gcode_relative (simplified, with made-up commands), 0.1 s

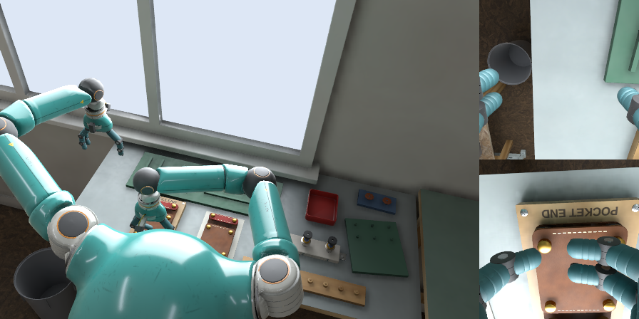R 299 146 58, -1 -1 -100, 0 100 -1, 21, tips 0 -24 137, 12 14 131, -12 14 130. L 527 405 130, 0 1 -100, -1 -100 -1, 106, tips 0 62 145, 12 -61 147, -12 -61 147. Base. Camera -392 -209 1158, 69 12 -71, 23 -97 7

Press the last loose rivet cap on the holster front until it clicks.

T1 G91 G1 X3.5 Y-9.8 Z17.4 A0.0 B0.0 C0.0 S17.0
T1 M100 (thumb) 0.0 1.8 -2.8
T1 M100 (index) 0.0 1.4 0.0
T1 M100 (middle) 0.0 2.3 -0.1
T2 G91 G1 X0.0 Y0.0 Z0.0 A0.0 B0.0 C0.0 S106.2
